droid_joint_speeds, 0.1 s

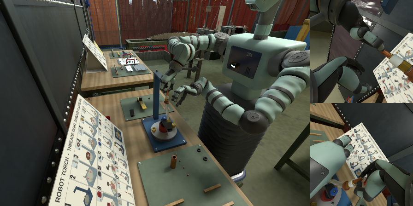R joints 87 35 -68 98 83 -95 95, 526 10 286, 1 -3 -100, 96 26 0, 1, tips 14 27 90, 16 44 92, 5 36 55. L joints 56 26 -68 111 24 -152 144, 515 97 283, 75 37 -55, -49 -25 -84, 35, tips 13 -16 105, 20 -63 105, 5 -63 105. Torso joints 287. Base. Camera 781 569 624, -28 -79 -55, -95 32 1

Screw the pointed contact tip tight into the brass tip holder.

[0.37, -0.28, -0.38, -0.24, 0.47, -0.87, 1.83, 1.00, 0.000, 0.000, 0.000, 0.000, 0.000, 0.000, 0.000, 0.000, 0.000, 0.00, 0.00, 0.00, 0.00, 0.00, 0.00, 0.00, 0.57, 0.000, 0.000, 0.000, 0.000, 0.000, 0.000, 0.000, 0.000, 0.000, 0.000, 0.000, 0.000, 0.00]
